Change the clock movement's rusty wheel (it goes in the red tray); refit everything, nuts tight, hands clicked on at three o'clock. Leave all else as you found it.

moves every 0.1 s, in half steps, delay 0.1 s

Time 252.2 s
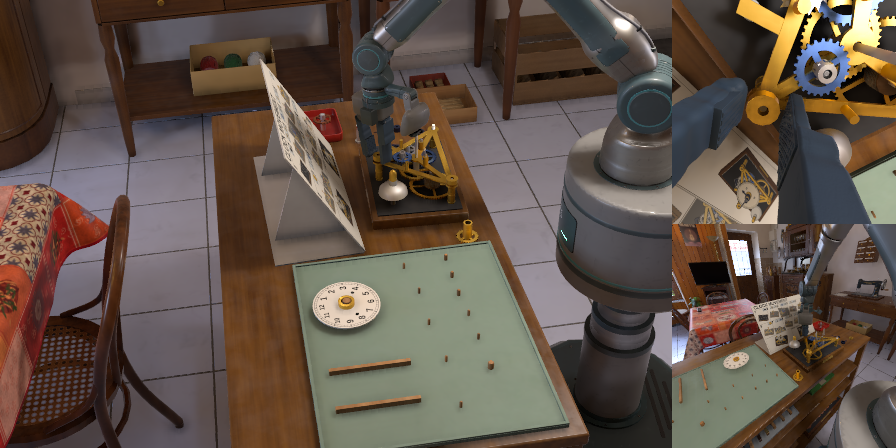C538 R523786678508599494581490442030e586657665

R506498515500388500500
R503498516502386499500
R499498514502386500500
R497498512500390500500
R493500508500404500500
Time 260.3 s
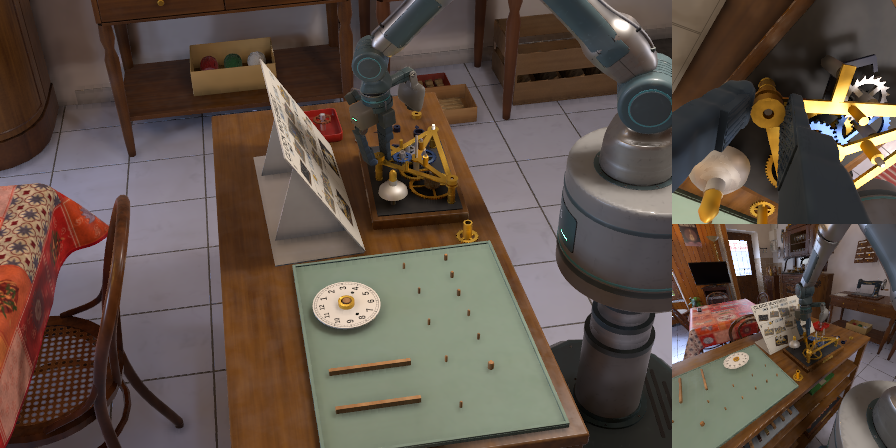C538 R523787682510599504593490536024e584658663

R501498486500618500500
R498498486500618500500
R495496488500618500500
R493496490500618500500
R491496491500618500500
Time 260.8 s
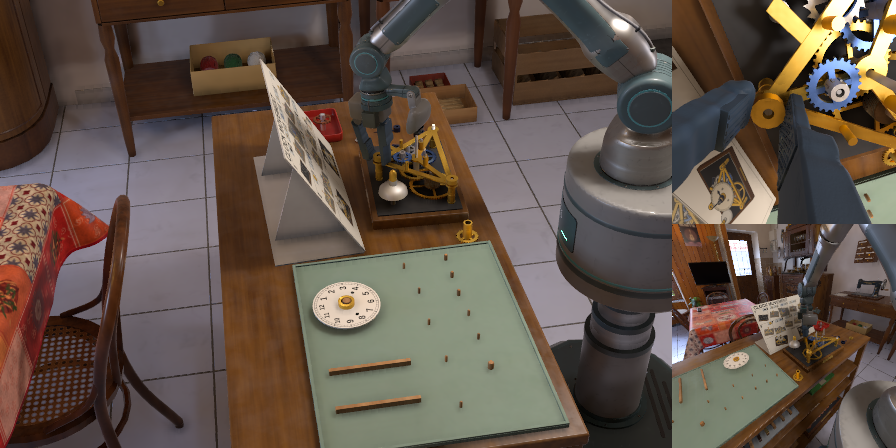C538 R522787678508599494576490436024e584658665

R490496495500618500500
R490496497500618500500
R489496499500618500500
R489496502500618500500
R492496504500618500500
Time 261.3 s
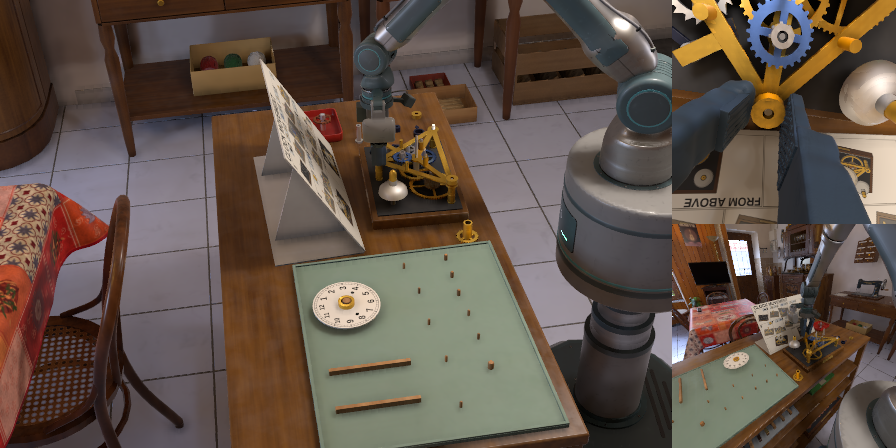C538 R519787677498599490479490403024e586657666

R493496508500620502500
R495496509501620502500
R497496510500618500500
R501496511500618500500
R503496511500618500500
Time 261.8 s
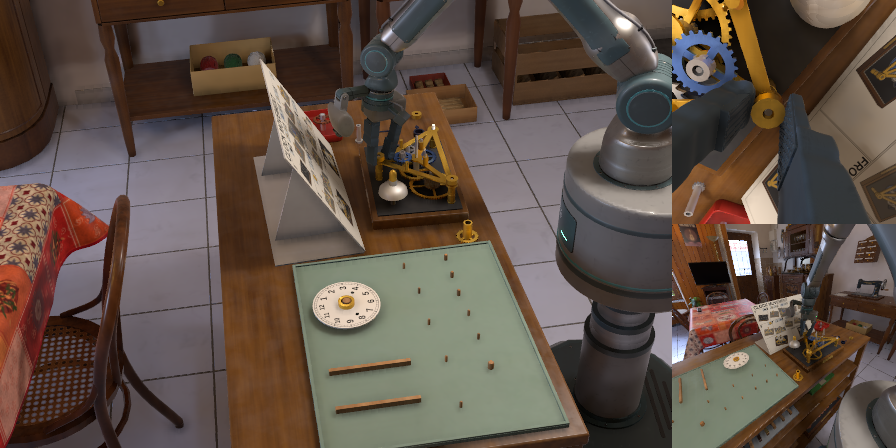C538 R516787680490599497404490473024e588655665

R506496510500620500500
R507496512500620500500
R510498511502610500500
R510498509502594499500
R509498504500568500500
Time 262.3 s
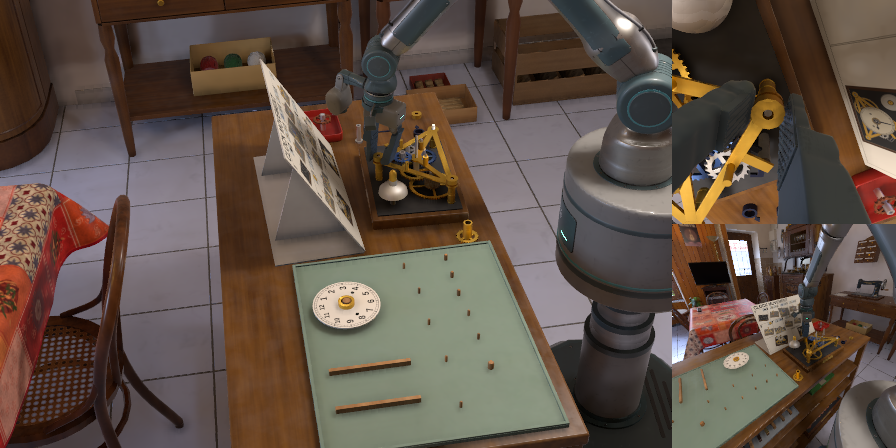C538 R516787682492599506420490559024e587655663

R508498501500534500500
hold
hold
R507498498500516500500
R508498499500530500500
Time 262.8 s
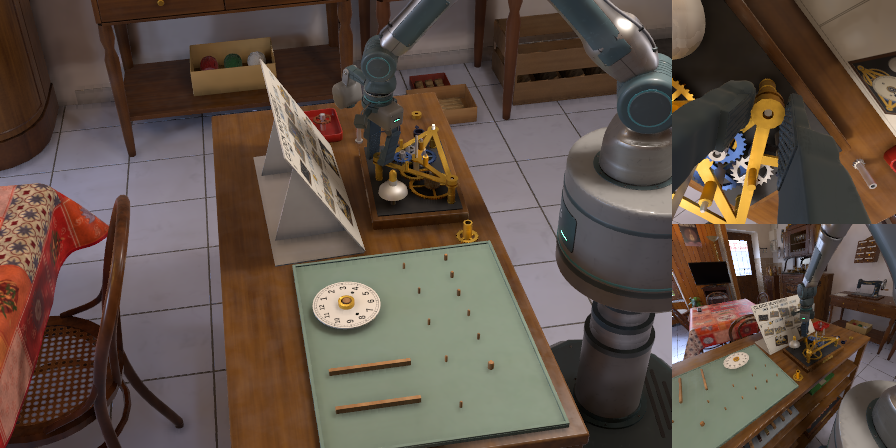C538 R517787683494600508438490577024e587655663

R508500499500534500500
R508500499500530500500
R506500499501520498500
hold
hold
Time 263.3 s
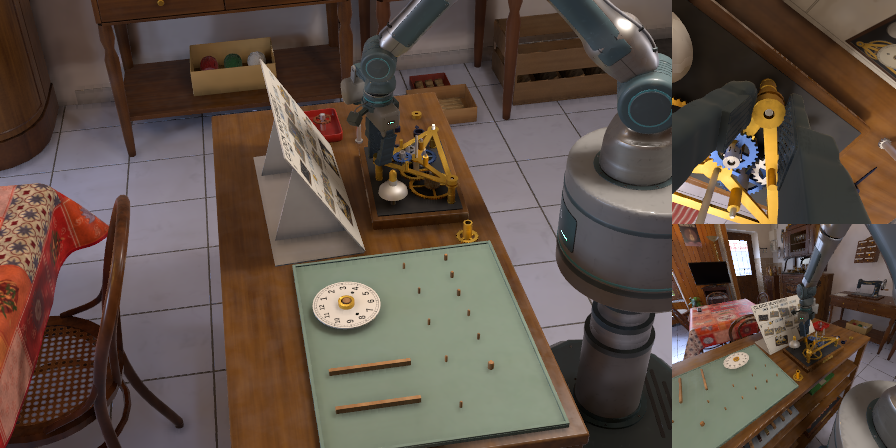C538 R518787683496599509456490589023e587655663

hold
hold
R503498499500500500510
R501498498500500500508
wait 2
R503496499
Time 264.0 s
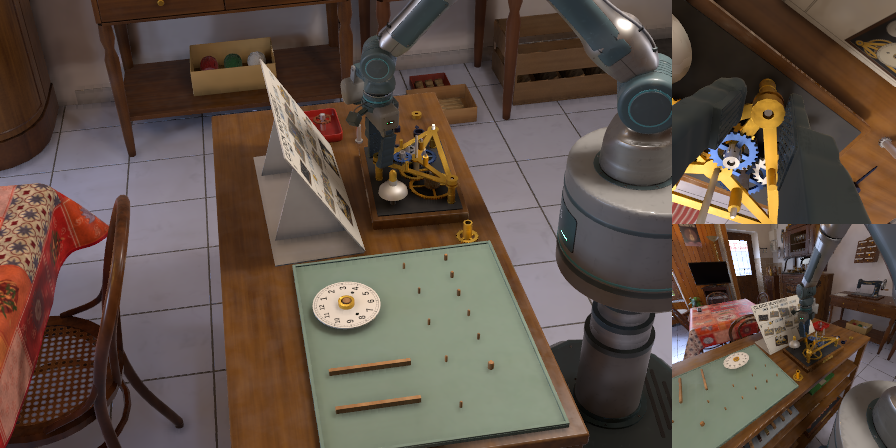C538 R518787683496599509456490589031e587655663

R502480501
R500458504
R499432506500496500500
R505422513500490500500
R518448545500472500500
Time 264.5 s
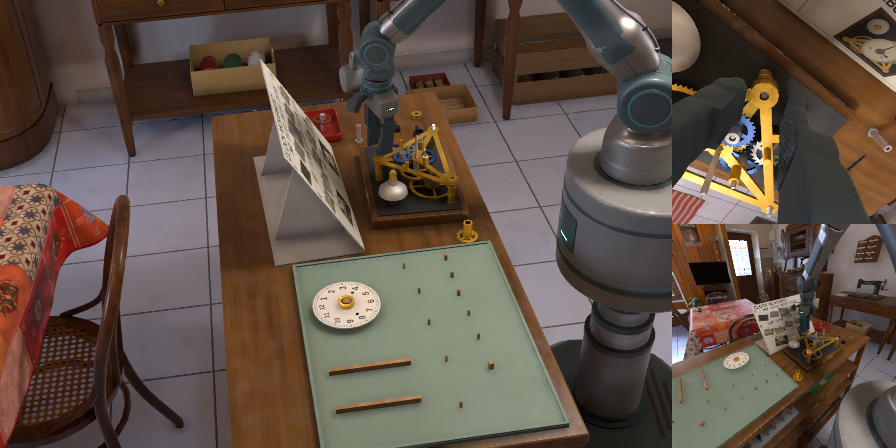C538 R517777685496600509454490588031e590652662

R530484580500452500500
R534512599500440500500
R535520601500438500500
R536524600500436500500
R536522599501436502500
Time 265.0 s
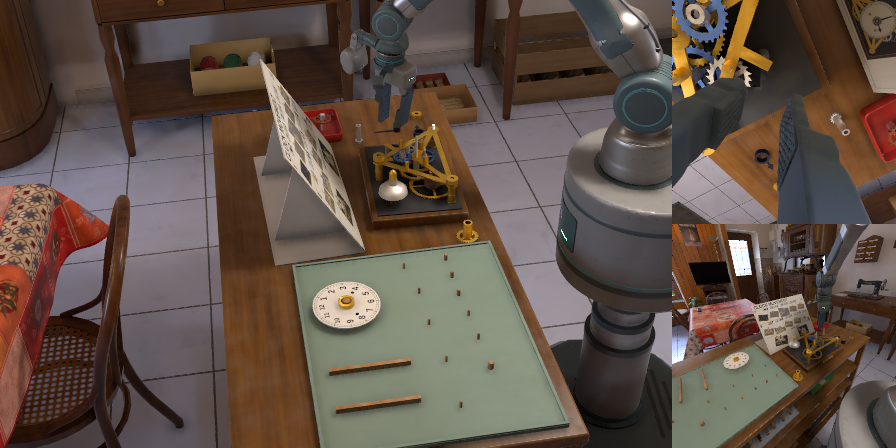C538 R525776707492600505419491558031e596650672

R537522600501436502500
R537522597500436500500
R537524597502436499500
R537522598502438502500
R535522599502438502500
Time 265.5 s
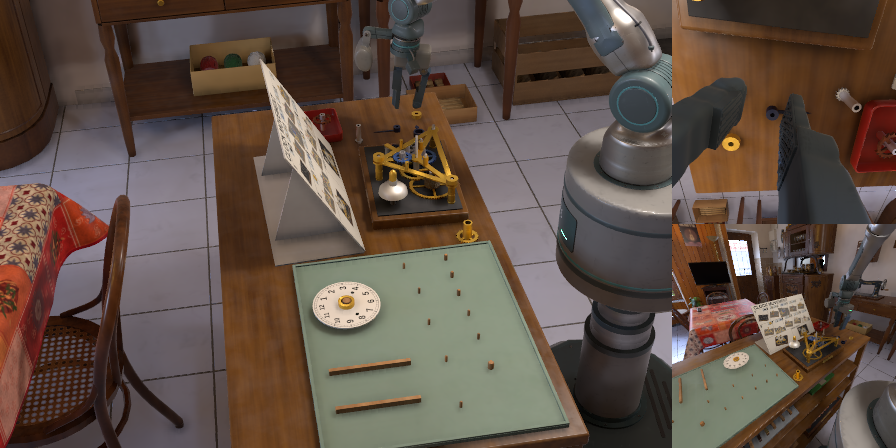C538 R534783734490599500401490503031e598656688

R536522597502438500500
R533526585502444500500
R528528569502454500500
R517534540500472500500
R507534514
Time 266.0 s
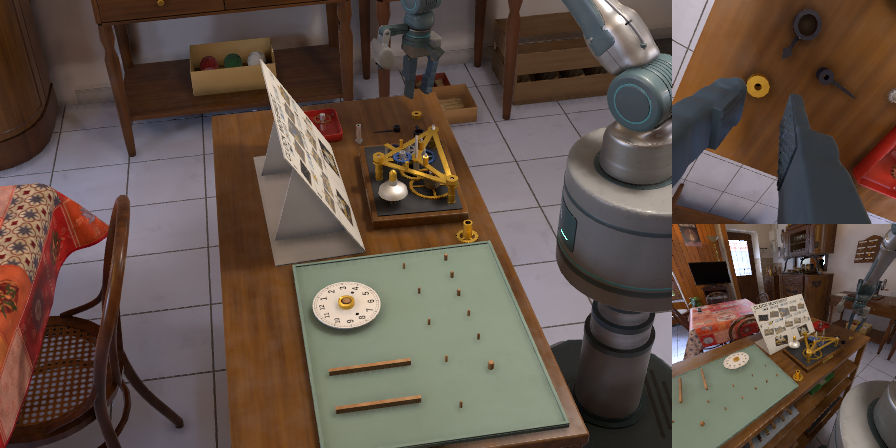C538 R542792757491599494411489455031e599668706

R501522498
hold
hold
hold
R501512498
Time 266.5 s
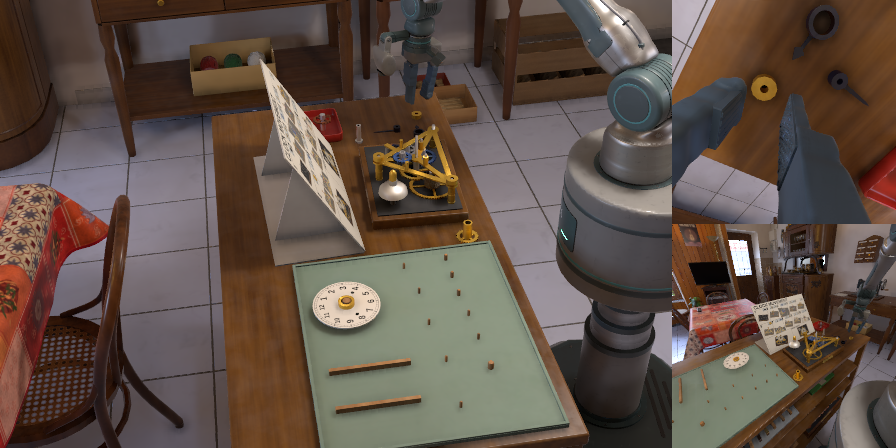C538 R542795757491599495412489455031e598670707

R501530498
R501544498
R501546498
R501542498
R503530499
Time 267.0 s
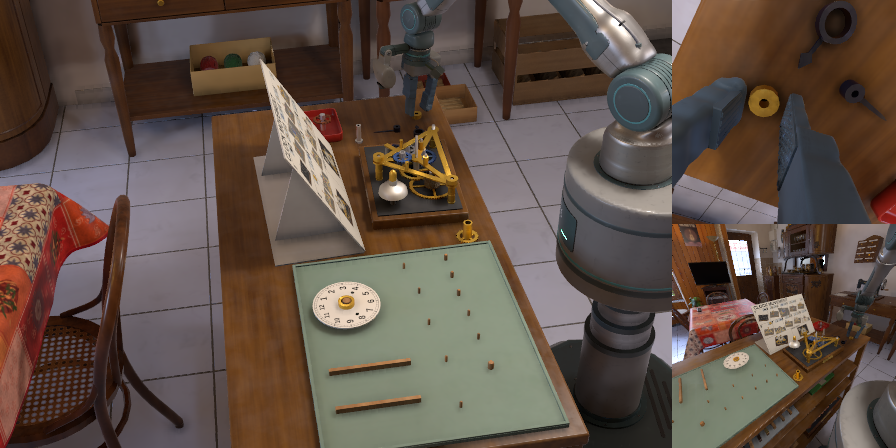C538 R542806757491599495411489455031e595676710

R504516500
R506502501
hold
hold
R503498499502500501469
hold
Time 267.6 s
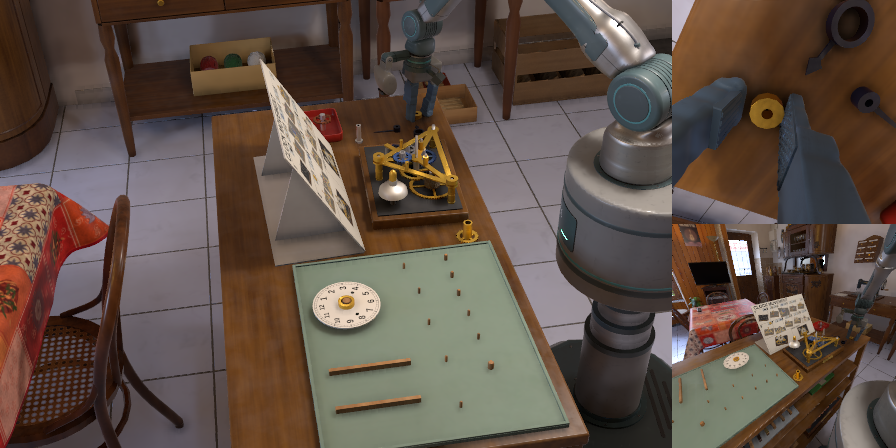C538 R543808757491599495411489455031e595677711

hold
hold
hold
hold
hold
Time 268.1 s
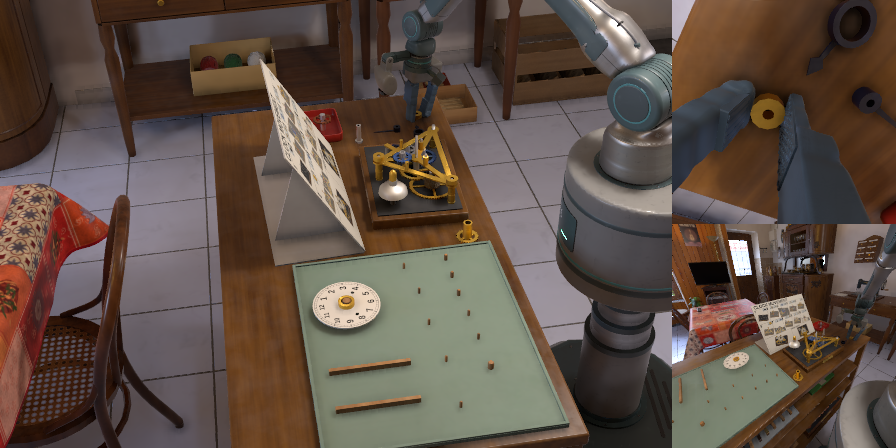C538 R543808758490599495412489455024e595677711

hold
R502476496500498500500
R502458492500490500500
R505454482500466500500
R510464469500442500500
R511466462500428500500
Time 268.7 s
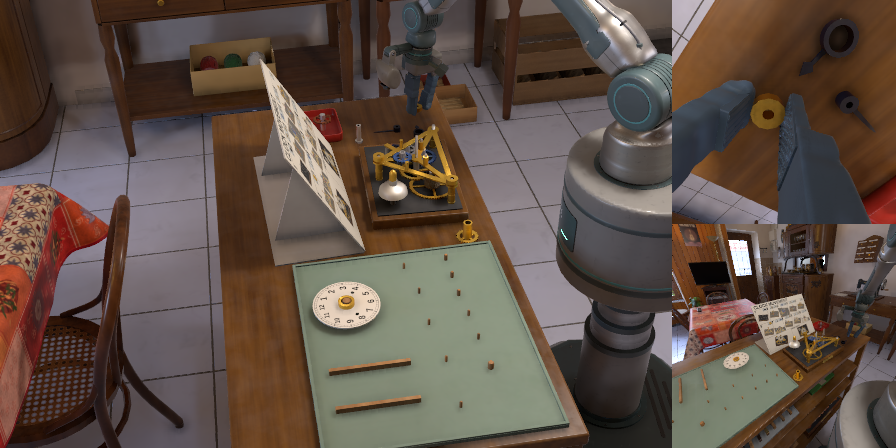C538 R544801754492599494425489435024e597671708

R512466458498422499500
R514466458499418499500
R514468460500418500500
R514466459500418500500
R514464459499418498500
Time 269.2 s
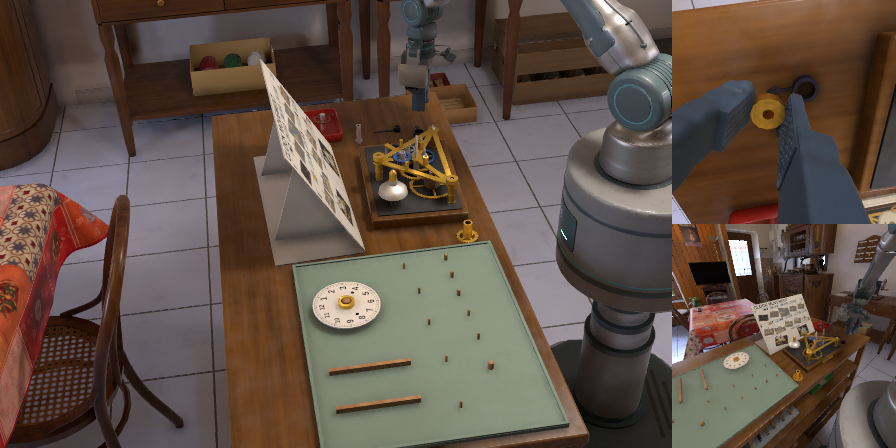C538 R547793744498599490489490401024e599664701

R513466460500418498500
R513468460500418500500
R514466460500418500500
R514466460500418500500
R513466459500418500500
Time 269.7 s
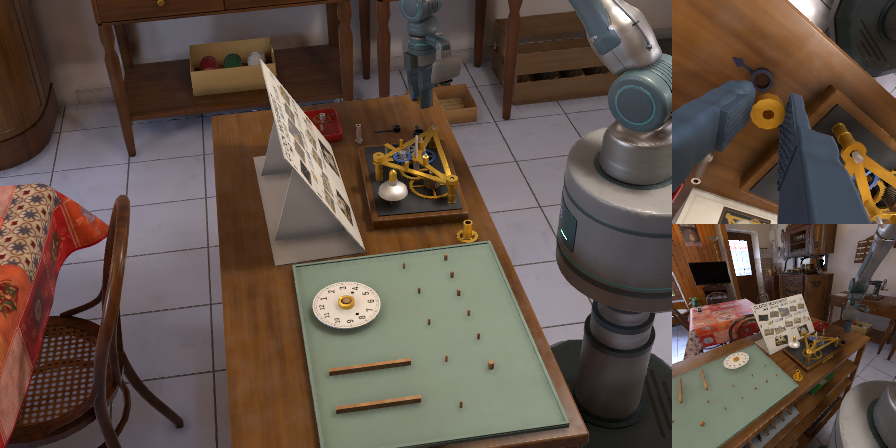C538 R550785735505600492554490416024e600658694

R513466460498418499500
R513466459499418499500
R512466462500418500500
R512466462500418500500
R512466460500418500500
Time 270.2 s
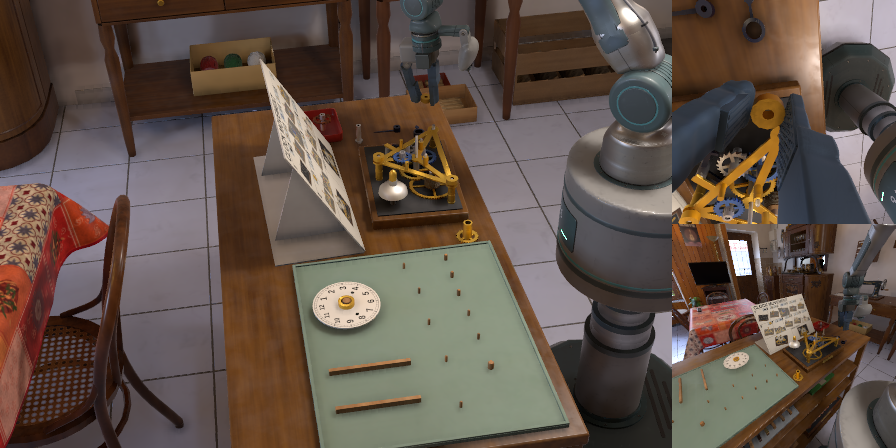C538 R553776723510599499598490484024e605649683

R512466460500418500500
R512468462500420500500
R511476465500428500500
R509490471500442500500
R506510483500466500500
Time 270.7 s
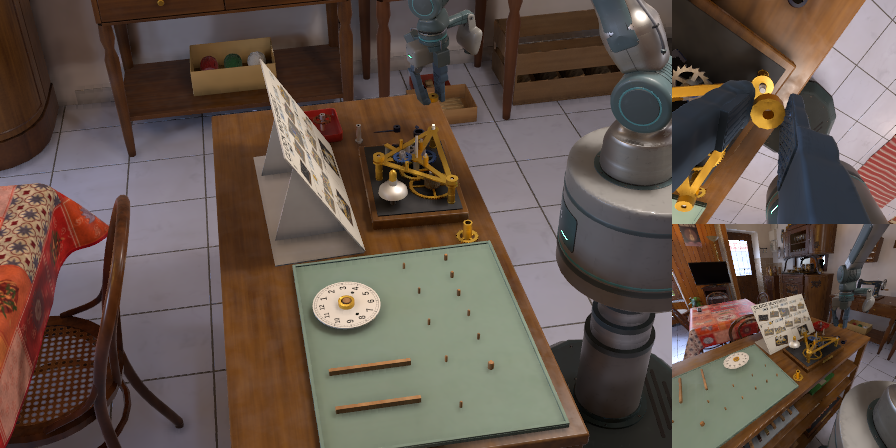C538 R555770714509599505586490550024e610642674

R504526493
R504520498
R501506498500500500500
hold
hold
R501514498
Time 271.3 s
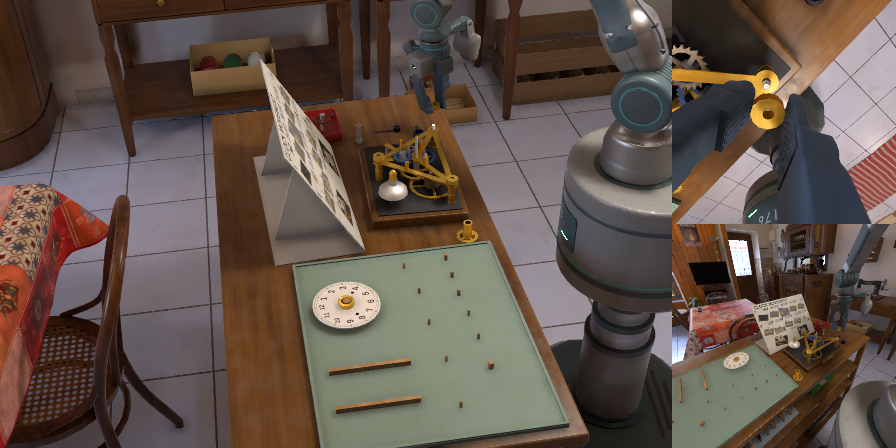C538 R556774714509599506583490554024e608644674

R501532498
R500540500501500498500
R501536498
R501528498
R502518497
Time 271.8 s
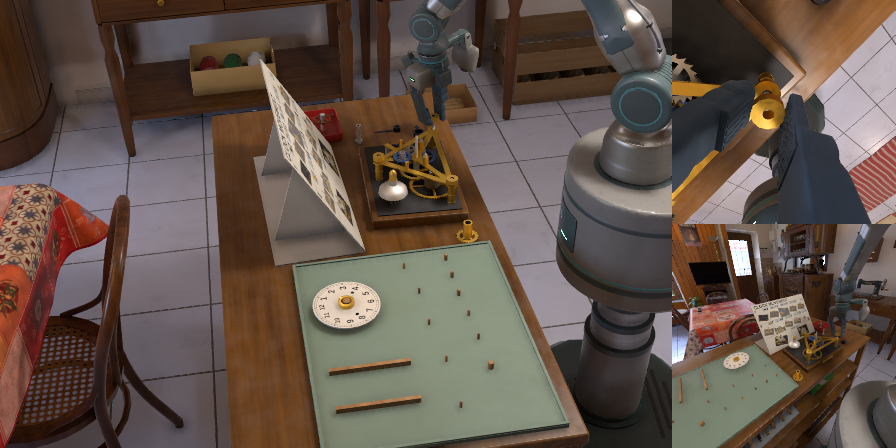C538 R555783714510599506583488554024e604647677

R501516498
R501516498
R501510498
hold
hold
R503500495500530500500
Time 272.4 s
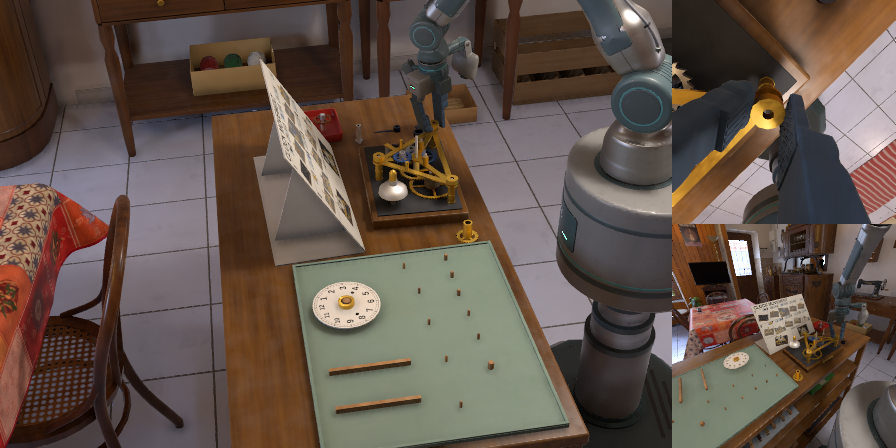C538 R555787714510599506583489554024e601649679

R505500492500564500500
R504500489500590500500
R503500486500604500500
R501500486500612500500
R500500486500614500500
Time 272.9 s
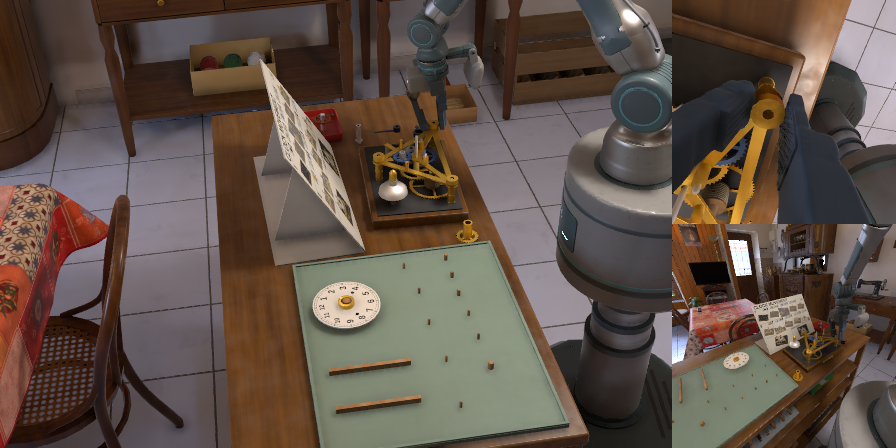C538 R556787711511599498599489489024e601650680

R497500486500616500500
R494500487500616500500
R493500490500614500500
R491500492500614500500
R491500495500616500500
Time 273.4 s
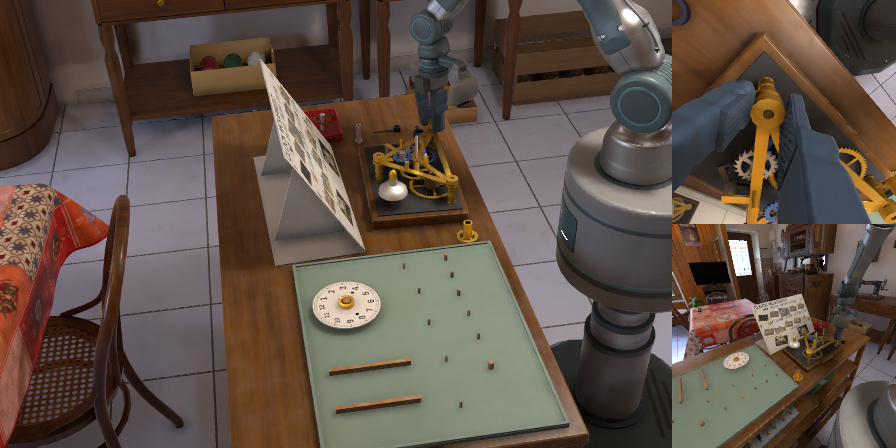C538 R554787709505599490549489414024e602650681

R490500497500616500500
R490500499500614500500
R492500501500614500500
R493500504500614500500
R494500506500614500500
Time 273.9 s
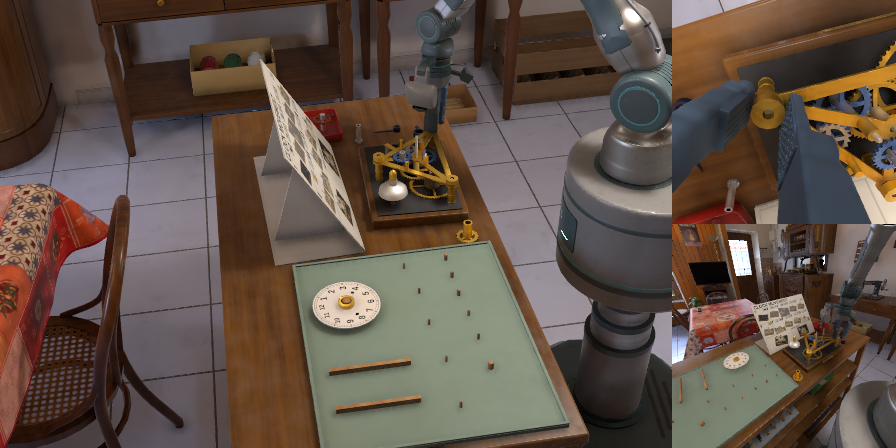C538 R550787709493599491441489420024e604648681

R495500507500616500500
R499500509500616500500
R500500509500612500500
R504500509500610500500
R506500508500610500500
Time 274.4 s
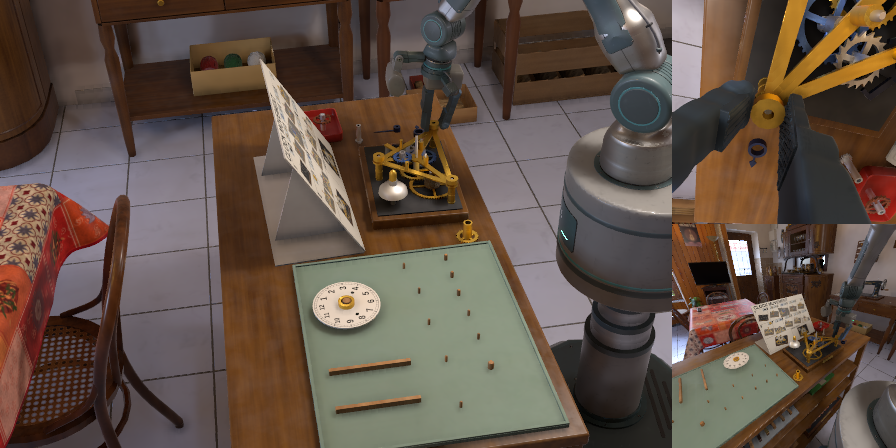C538 R549787712488599500401488499024e605647679

R507500507500610500500
R509500507500608500500
R511500505500608500500
R511500503500600500500
R512500501500586500500
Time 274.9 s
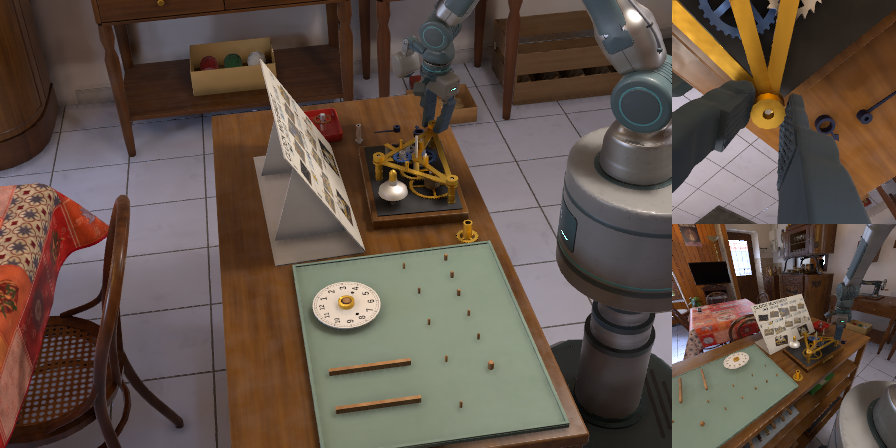C538 R550787715494599510445488583024e604647678

R507500499500556500500
R505500497500524500500
hold
hold
R501500496500500500510
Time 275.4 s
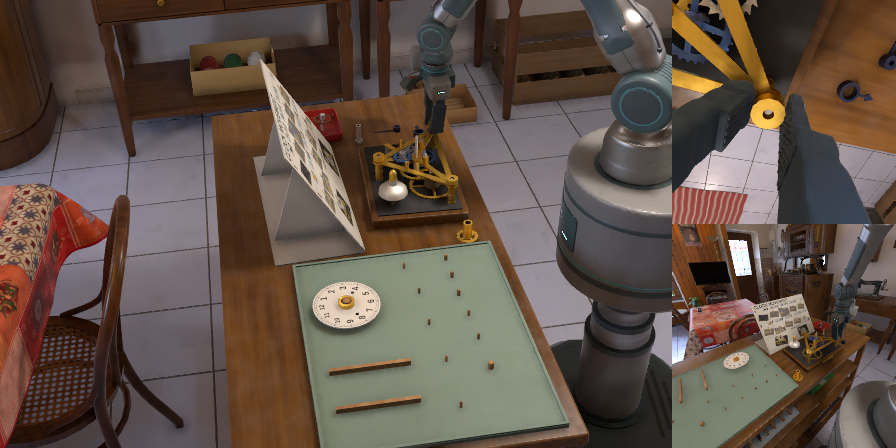C538 R552787715498599512484488598024e603648678

R501500496500500500506
hold
R503500496
R501498496500492500500
R498492498498464500500
R494488499496434499500
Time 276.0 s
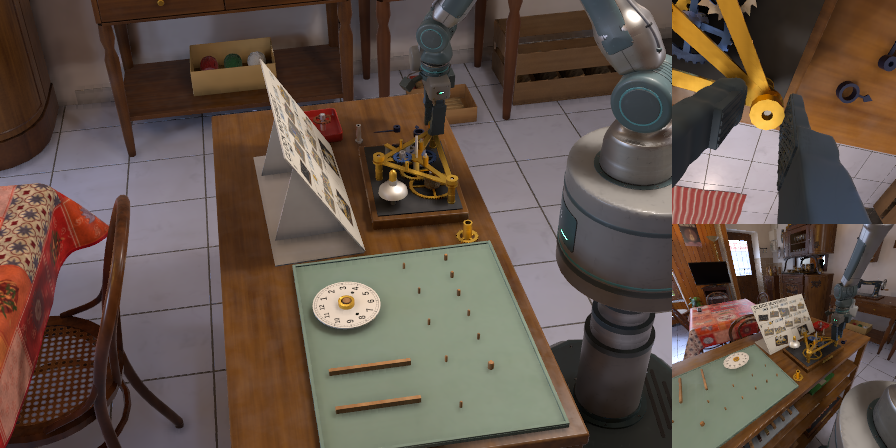C538 R552787715498599511479488597031e603648678

R491490495498408501500
R489496491499394502500
R490498486500388500500
R493496484500386500500
R496496483498386501500
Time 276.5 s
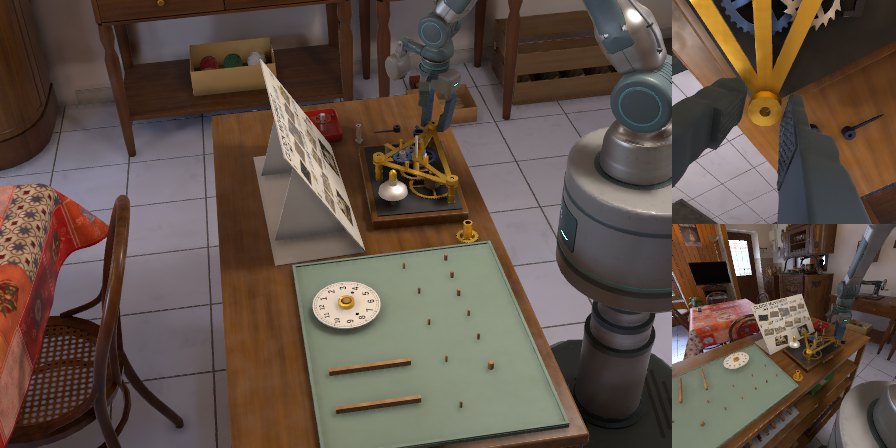C538 R549786714492599506416490553031e604647678

R500496483498386501500
R504498483500386500500
R507498482500386502500
R511498484499386502500
R512498486500388500500
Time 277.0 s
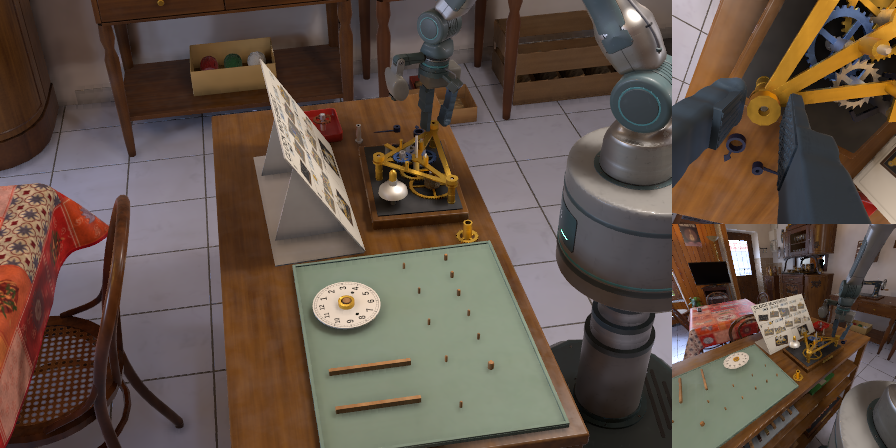C538 R549786710491599495412490454031e605647680

R515498489500388500500
R517498489500386500500
R520496494500386500500
R518496497500386500500
R516498501500388500500
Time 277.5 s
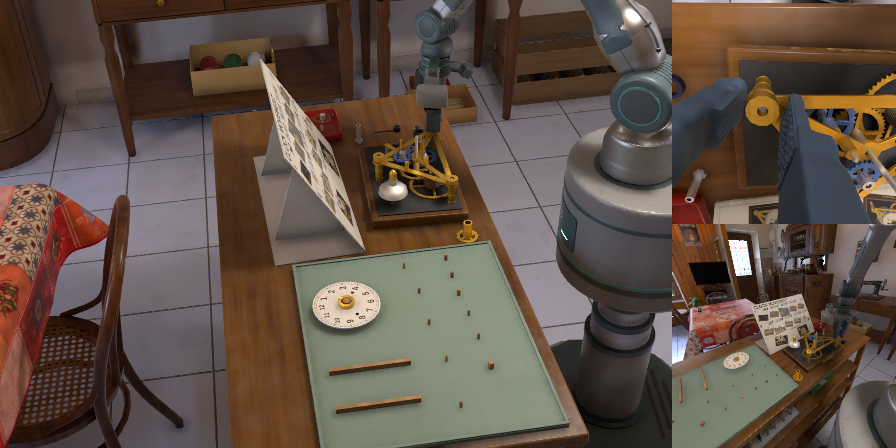C538 R553786707500599490506490401031e604648680

R517498505500388498500
R516498508501386498500
R514498511500386500500
R510498513500388500500
R507496515500388500500
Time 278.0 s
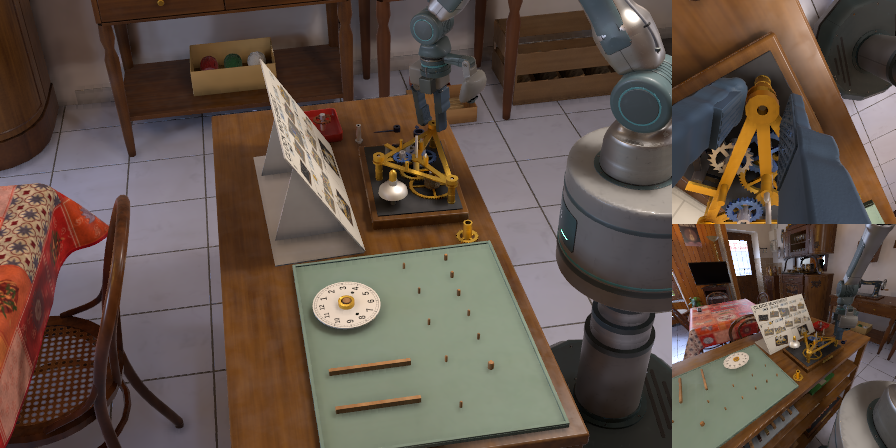C538 R556786710509599495589490455031e602649680

R503496514500388500500
R500498512500392500500
R496502510502406500500
R492504506502428500469
R496502500500462500500
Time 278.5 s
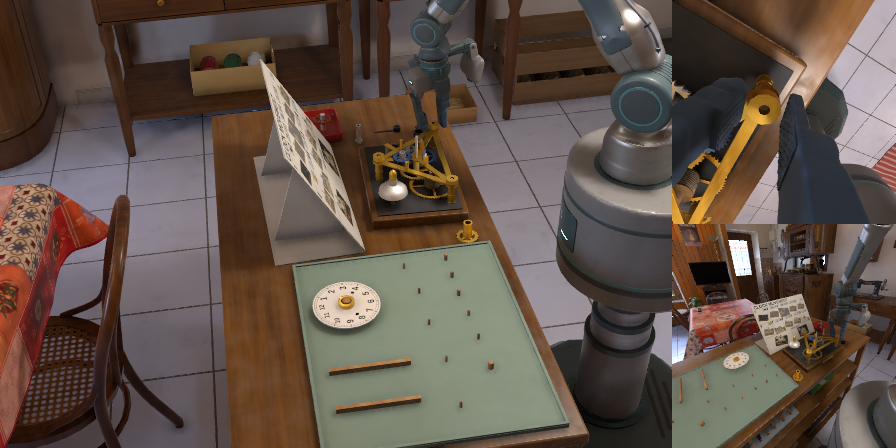C538 R556786713509599505588489546031e602649679

R501500498
hold
R504498498502510501500
R504498493502538501500
R504498490500568500500
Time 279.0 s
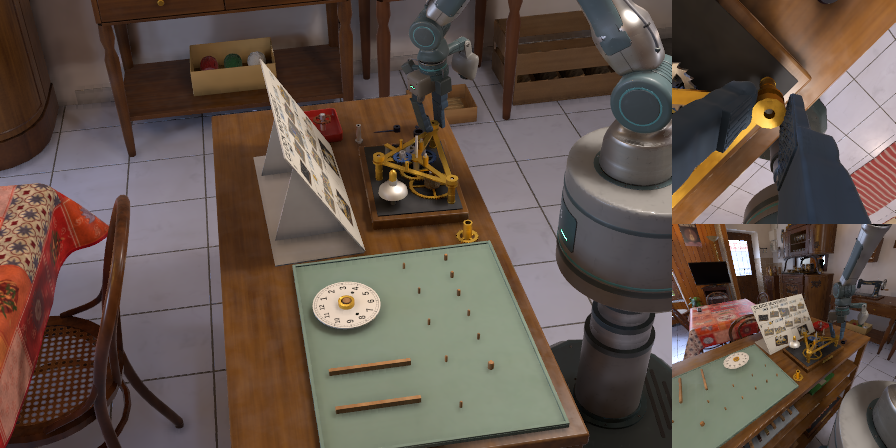C538 R555787713509599506586489550023e601649679

R504498488500592500500
R503498486500606500500
R500498486500612500500
R497498486500614500500
R495498489500614500500
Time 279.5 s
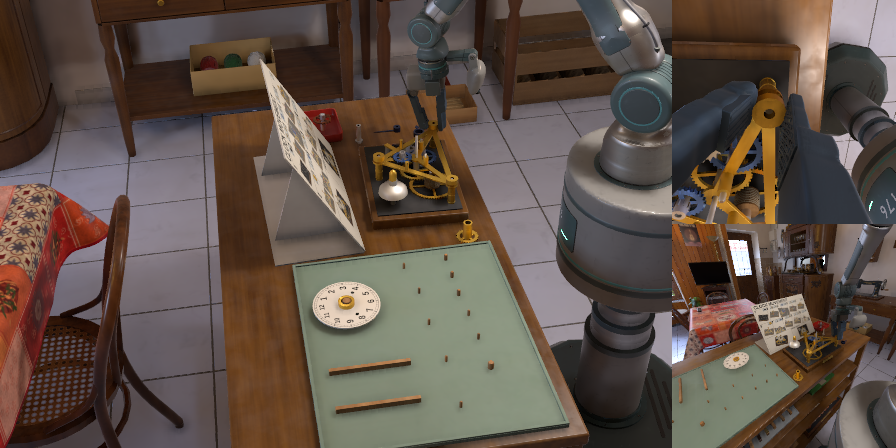C538 R555787711510599497596489473023e601650680

R494498489500612500500
R492498491500612500500
R492498494500612500500
R491498496500612500500
R490498499500614500500
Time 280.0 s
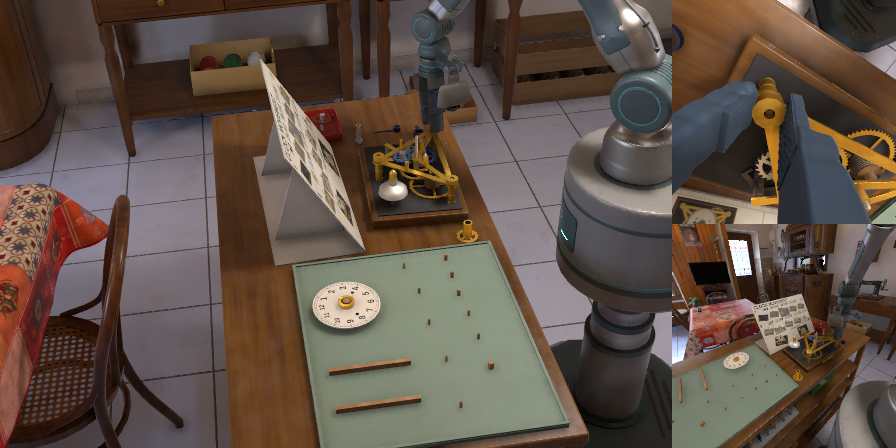C538 R553787709502599490515490402023e603649681

R492498502500614500500
R492498503500612500500
R493498505500612500500
R495498508500614500500
R497498508500614500500
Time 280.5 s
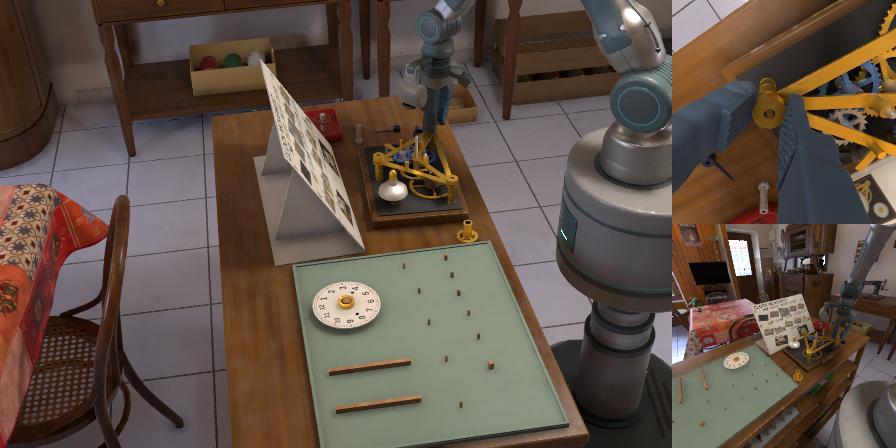C538 R550787710493599493430490430023e604648681

R501498510500612500500
R503498510500612500500
R505498509500612500500
R508498508500612500500
R510498506500614500500
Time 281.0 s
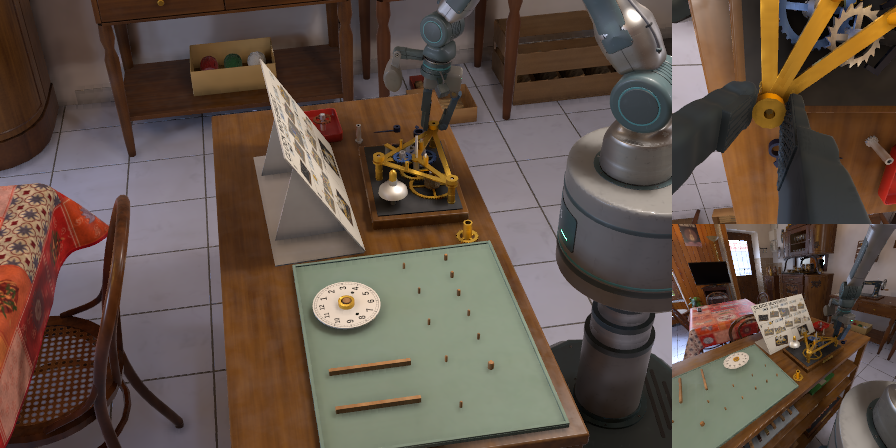C538 R549787713490599503407490535023e605647679

R512498505500614500500
R513498503502608499500
R513498500501592498500
R510498498500570500500
R507498498500538500500
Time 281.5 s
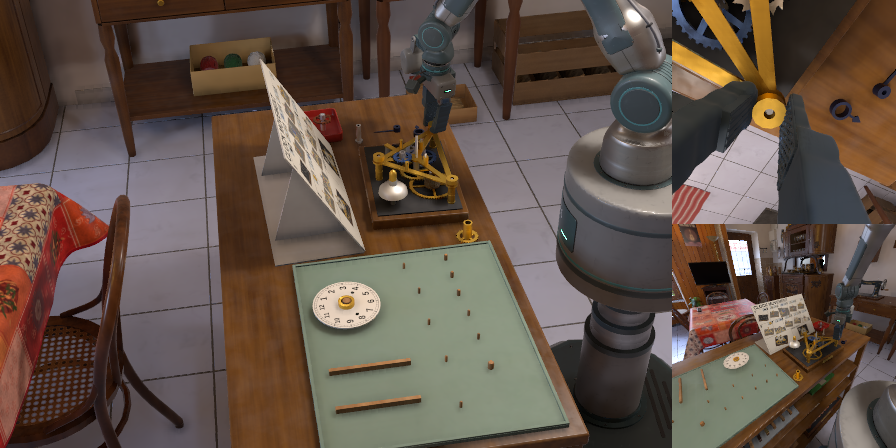C538 R552787715497599510474489596023e604647678

hold
R503498496
hold
R503498496500500500510
R503498496500500500508
